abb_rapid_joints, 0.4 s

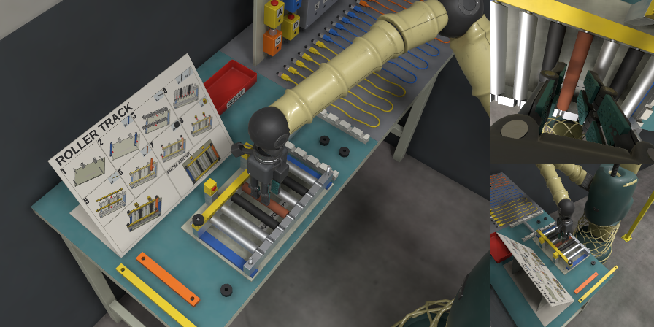R joints 130 21 62 98 -54 -76 75, 698 33 87, 0 0 -100, -19 -98 0, 28. Torso joints 406. Base. Camera 424 652 1151, 27 -51 -82, -88 -47 0
MoveAbsJ [130.3,20.7,61.9,98.4,-53.6,-75.8,74.5], vmax, fine, tool0;
g_MoveTo 27.8;
Set_torso [405.6];
Set_base [0.0,0.0,0.0];

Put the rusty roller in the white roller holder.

MoveAbsJ [128.9,20.6,60.7,99.8,-55.2,-73.3,75.5], vmax, fine, tool0;
Set_base [0.1,0.0,0.0];
